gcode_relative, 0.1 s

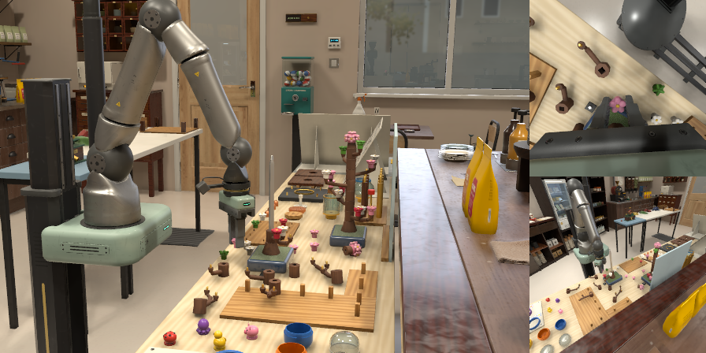R 377 -17 74, 0 0 -100, -65 76 0, 25. Camera 740 -1422 526, -20 96 -19, 98 20 0

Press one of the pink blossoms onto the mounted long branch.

G91 G1 X15.5 Y-8.3 Z15.6 A0.0 B-0.3 C-2.6 S0.0
